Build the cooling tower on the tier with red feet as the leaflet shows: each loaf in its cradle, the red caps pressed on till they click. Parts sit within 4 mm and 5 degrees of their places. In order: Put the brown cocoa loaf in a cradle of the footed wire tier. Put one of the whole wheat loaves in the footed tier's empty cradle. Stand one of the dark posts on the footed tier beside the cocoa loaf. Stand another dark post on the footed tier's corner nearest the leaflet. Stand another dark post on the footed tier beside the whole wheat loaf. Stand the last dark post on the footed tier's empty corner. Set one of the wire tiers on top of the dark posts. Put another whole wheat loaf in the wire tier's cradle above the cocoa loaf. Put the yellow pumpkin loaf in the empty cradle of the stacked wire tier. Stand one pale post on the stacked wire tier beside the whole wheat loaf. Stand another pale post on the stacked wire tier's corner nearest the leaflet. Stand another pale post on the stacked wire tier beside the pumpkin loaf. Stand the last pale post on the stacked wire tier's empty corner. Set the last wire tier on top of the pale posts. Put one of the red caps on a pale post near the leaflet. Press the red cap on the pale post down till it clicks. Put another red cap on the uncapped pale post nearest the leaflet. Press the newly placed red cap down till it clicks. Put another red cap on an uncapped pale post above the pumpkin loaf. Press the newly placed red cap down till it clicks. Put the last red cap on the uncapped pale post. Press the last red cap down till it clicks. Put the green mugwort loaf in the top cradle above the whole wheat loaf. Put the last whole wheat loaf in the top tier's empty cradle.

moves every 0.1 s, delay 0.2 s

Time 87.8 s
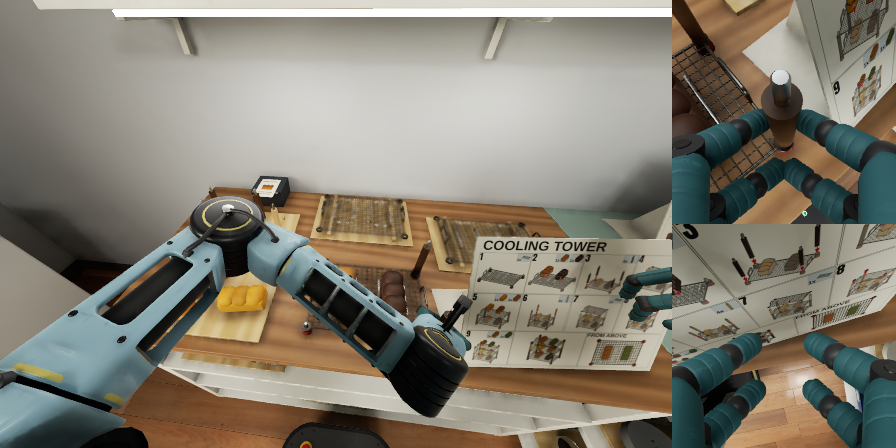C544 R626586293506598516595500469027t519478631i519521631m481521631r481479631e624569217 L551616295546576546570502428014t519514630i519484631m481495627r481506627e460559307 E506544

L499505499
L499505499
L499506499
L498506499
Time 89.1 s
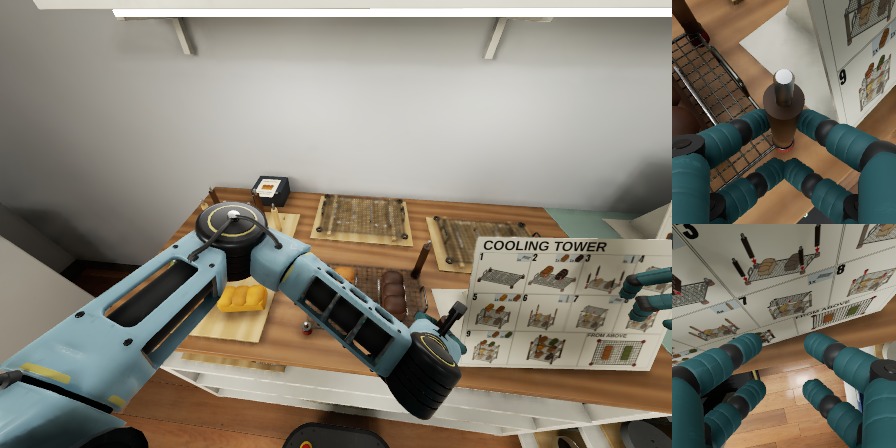C544 R626586293506598516595500469027t519478631i519521631m481521631r481479631e624569217 L550620294546576546570502428015t519515631i519484631m481494628r481506628e461561307 E506544

Lt500505500i500495500m500495500r500505500
L499497499t500509500i500491500m500487502r500512502
L499485499t500506500i500494500m500486503r500513503
L499471500i500497500m500488502r500511502
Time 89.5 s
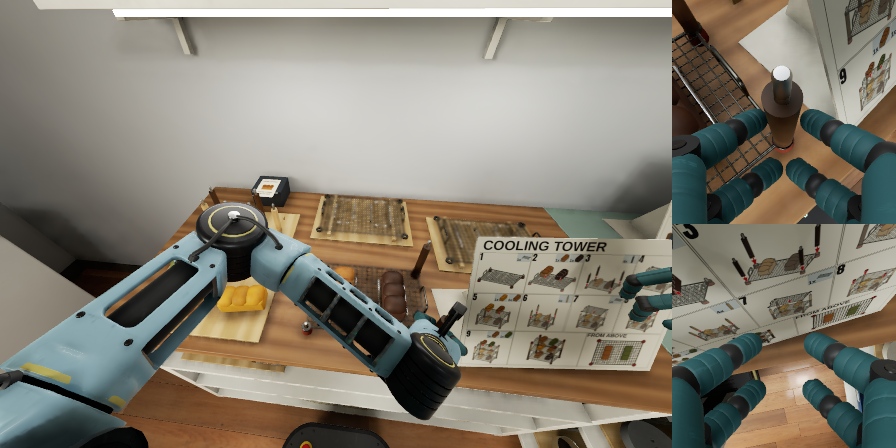C544 R626586293506598516595500469027t519478631i519521631m481521631r481479631e624569217 L550620294546576546570502428026t519521631i519479631m481488628r481512628e461561307 E506544

L499454500
L497442501m500496501r500504501
L491437506
L483439513
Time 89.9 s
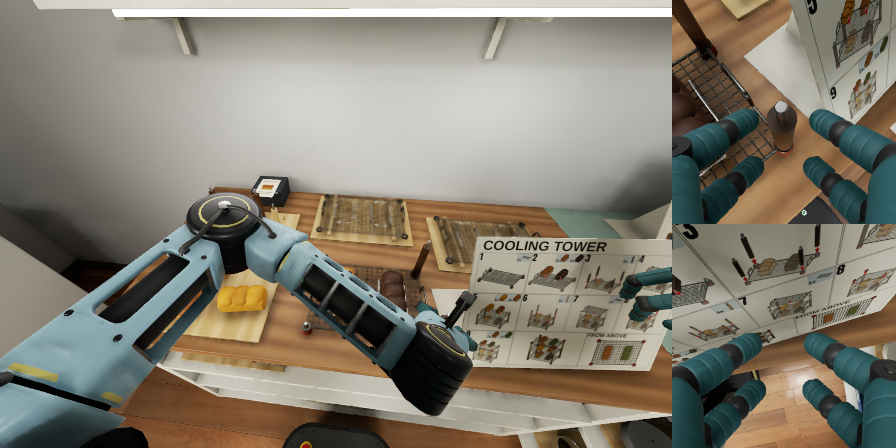C544 R626586293506598516595500469027t519478631i519521631m481521631r481479631e624569217 L550607295546576546570501428032t519524631i519476631m481477631r481523630e459555308 E506544

L472452524500496500500
L461466533500493500500
L454484540500491500500
L450496543500490500500
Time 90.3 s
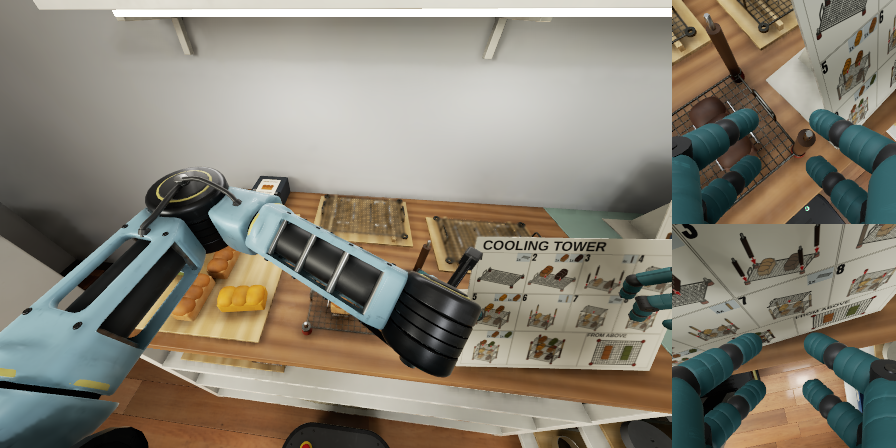C544 R626586293505598516595500469027t519478631i519521631m481521631r481479631e624569217 L542589302544576548572501431032t519524631i519476631m481476631r481524631e449547310 E506544

L449504545500490500500
L449506545500490500500
L449507544500491501500
L449507544500491501500
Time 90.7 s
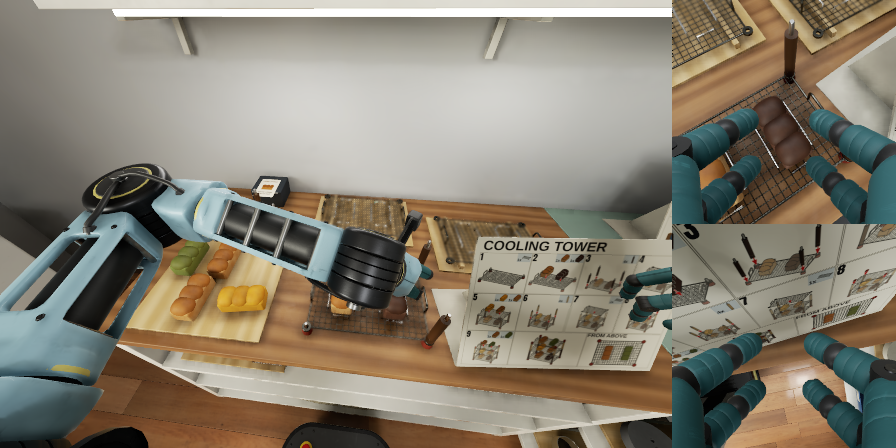C544 R627586293505598516595500469027t519478631i519521631m481521631r481479631e624569217 L525589317539576552579501439032t519524631i519476631m481476631r481524631e430548309 E506544

L448507544500491500500e453502484
L449507544500491500500
L449506544500491500500
L449507544500491500500
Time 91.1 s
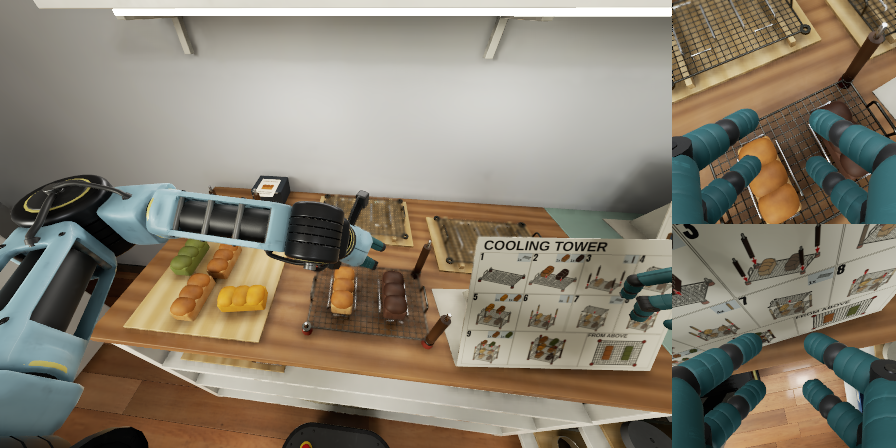C544 R627585293505598516595500469027t519478631i519521631m481521631r481479631e624568217 L508591333534576555585500448032t519524631i519476631m481476631r481524631e413549304 E506544

L449507543500492500500
L449507544500492500500
L449506544500491500500
L449507544500491500500e480502485
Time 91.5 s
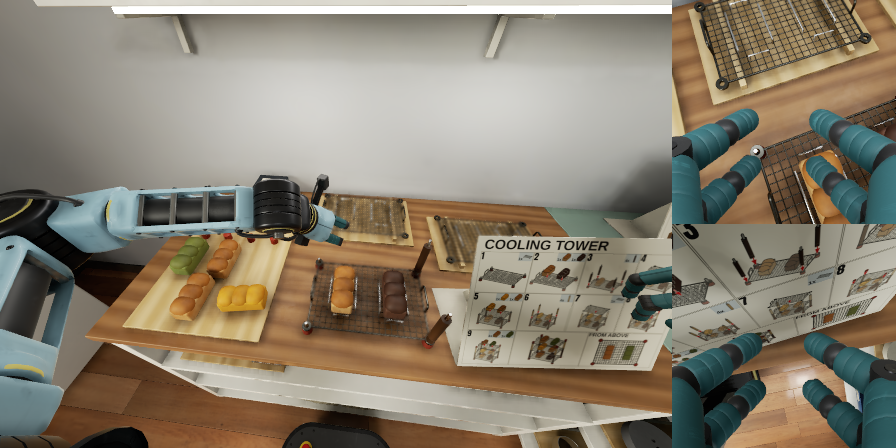C544 R627585293506598516595500469027t519478631i519521631m481521631r481479631e624568217 L491593349528576558590500456032t519524631i519476631m481476631r481524631e401551297 E506544

L449506543501491500500e485500487
L449506543501491500500
L449507543500491501500
L449507544500491500500
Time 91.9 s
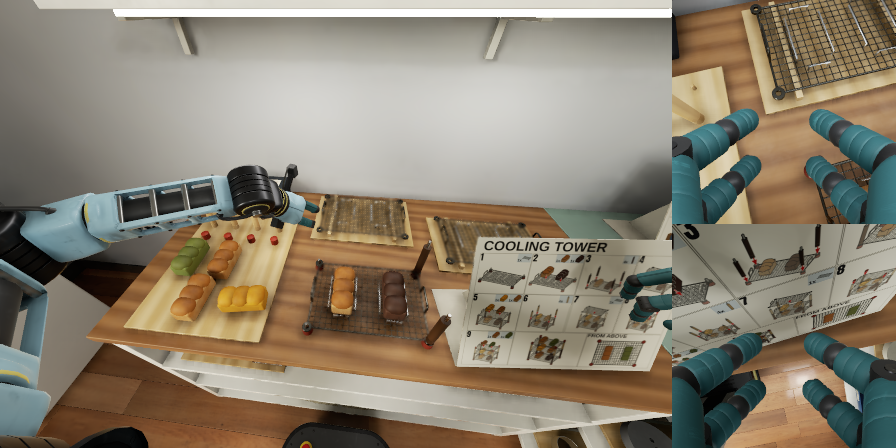C544 R627586293506598516595500469027t519478631i519521631m481521631r481479631e624569217 L473597365522576561594500466032t519524631i519476631m481476631r481524631e395553292 E506544

L449507544500492500500
L449506544501492500500
L450506543501491500500
L451506543501491500500
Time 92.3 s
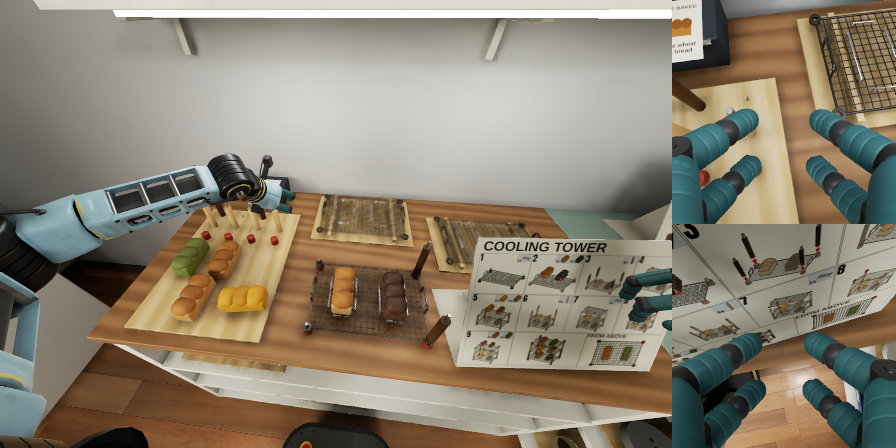C544 R627586293506598516595500469027t519478631i519521631m481521631r481479631e624569216 L455600381516577562597500475032t519524631i519476631m481476631r481524631e394554291 E506544

L454506541501492500500
L458505537500493501500
L466504530501494501500
L474503522501495500500
